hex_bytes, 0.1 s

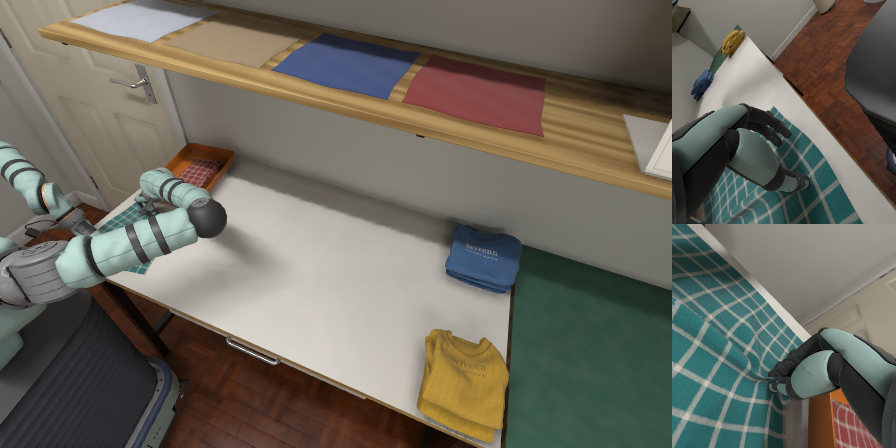R -558 829 772, -1 100 2, -87 -1 49, 0, tips 12 32 105, 18 41 105, 4 40 105. L -624 816 595, 1 100 0, -94 1 34, 46, tips 11 -10 105, 20 -68 105, 3 -69 104. Base. Camera 1641, 4 74 67, 100 -5 0

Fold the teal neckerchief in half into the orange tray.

800800800800800800FF28008008008008008008008008007F87EA7FA7FE8007F46C6800800800800800800800800800800800800
